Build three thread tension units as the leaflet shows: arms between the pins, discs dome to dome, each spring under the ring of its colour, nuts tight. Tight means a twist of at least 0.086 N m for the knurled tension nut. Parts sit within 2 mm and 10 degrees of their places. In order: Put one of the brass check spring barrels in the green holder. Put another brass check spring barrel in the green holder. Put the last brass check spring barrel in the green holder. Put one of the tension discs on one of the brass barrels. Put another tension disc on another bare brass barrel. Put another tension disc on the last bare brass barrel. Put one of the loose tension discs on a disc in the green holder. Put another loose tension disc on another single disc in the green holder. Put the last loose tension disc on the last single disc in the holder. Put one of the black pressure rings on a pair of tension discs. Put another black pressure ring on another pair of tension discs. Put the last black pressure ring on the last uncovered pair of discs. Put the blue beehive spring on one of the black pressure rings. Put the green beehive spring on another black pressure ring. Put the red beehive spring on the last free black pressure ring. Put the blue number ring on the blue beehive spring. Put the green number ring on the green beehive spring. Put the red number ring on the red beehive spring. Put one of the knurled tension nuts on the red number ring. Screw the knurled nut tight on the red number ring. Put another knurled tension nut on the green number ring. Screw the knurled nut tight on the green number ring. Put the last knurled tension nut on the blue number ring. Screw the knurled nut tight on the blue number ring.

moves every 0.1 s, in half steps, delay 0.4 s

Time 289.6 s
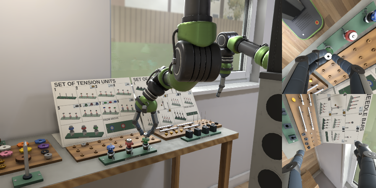C511 R590543559472572564460431560126t500425646i512574647m488574647e635508458 L507586490500600500402500520012t500515645i512486647m488486647e535509404

Lt500496499i500504499
Lt500499500i500501500m500501500
Lt500501500i500499500m500499500
Lt500502500i500498500m500497500
Lt500504500i500496500m500496500
Lt500505500i500495500m500495500
Lt500513500i500487500m500487500
Lt500520500i500480500m500480500
Lt500522500i500477500m500477500
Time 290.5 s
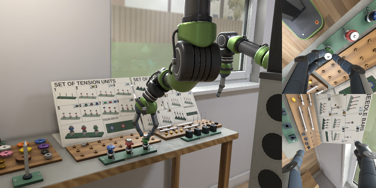C511 R590543559472572564460431560126t500425646i512574647m488574647e635508458 L507587490500600500402500520018t500518645i512483647m488483647e535509404

Lt500516500
hold
hold
hold
hold
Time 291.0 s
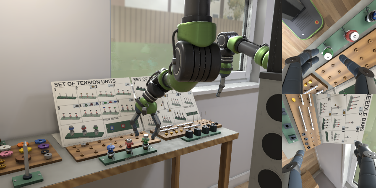C511 R590543559472572564460431560126t500425646i512574647m488574647e635508458 L507587490500600500402500520065t500542646i512459647m488459647e535509404

L508500491
L538502466
L561504446500502500500
L558504458
L535502485
L511502517
L502500535
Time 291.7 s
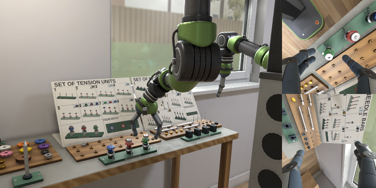C511 R590543559472572564460431560126t500425646i512574647m488574647e635508458 L511588486500600500402500520069t500544646i512457647m488457647e534508400

L506500542
L519498542
L536498529t500495500
L547498511t500494500
L545500483t500493500
